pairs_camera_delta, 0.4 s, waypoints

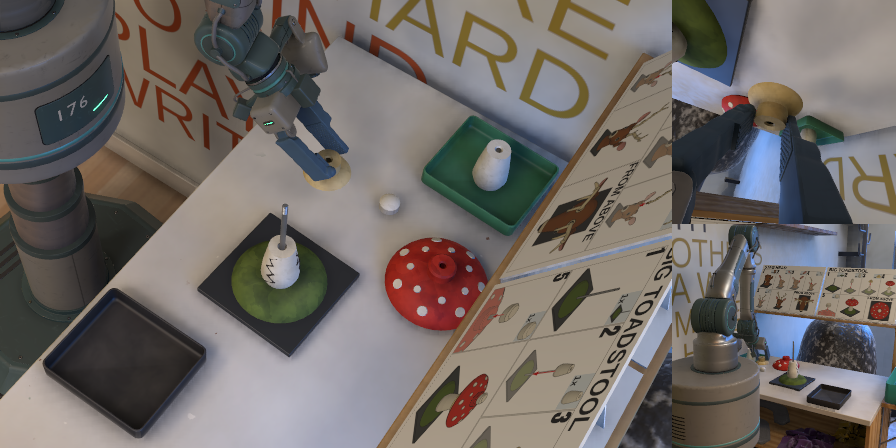R -2 -108 1502, 57 61 55, 32 -78 53, 36. Camera 1317, 8 -54 -84

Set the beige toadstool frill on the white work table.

position x=+0 y=+25 z=+68 rotation rx=+0.4 ry=-1.2 rz=-1.9 grip=-3
